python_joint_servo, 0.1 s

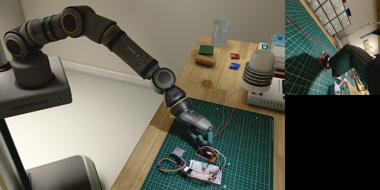R joints 42 60 -14 60 -44 14 51, 463 -549 24, -3 -35 -94, 50 -81 29, 0, tips 18 37 68, 14 43 105, 5 37 63. Torso joints 514. Camera 117 -951 559, 31 76 -58, 93 -38 0
arm.servo_j([0.733, 1.044, -0.242, 1.043, -0.774, 0.246, 0.897])
arm.gripper.move(0.000)
arm.move_thumb(0.018, 0.037, 0.068)
arm.move_index(0.014, 0.043, 0.105)
arm.move_middle(0.005, 0.037, 0.063)
torso.move(0.514)

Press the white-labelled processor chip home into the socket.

arm.servo_j([0.738, 1.054, -0.235, 1.031, -0.772, 0.252, 0.892])
arm.move_index(0.013, 0.046, 0.106)
